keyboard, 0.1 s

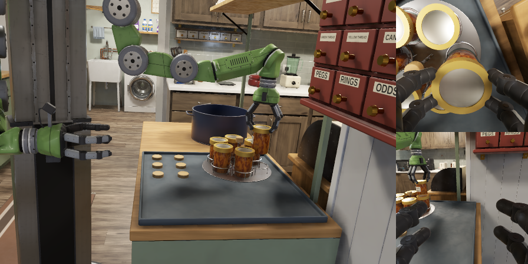R -212 251 781, 96 0 28, 28 0 -96, 81, tips 18 -48 147, 18 48 146, -18 48 146, -18 -49 146. L 260 295 1195, 0 100 0, 93 0 -38, 57, tips 19 36 146, 18 -37 146, -18 -36 146, -18 35 146. Base. Camera 485, 2 27 96, 100 -7 0

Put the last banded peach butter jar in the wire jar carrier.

L> f16 x15 middle 1 0 0 ring 1 1 0
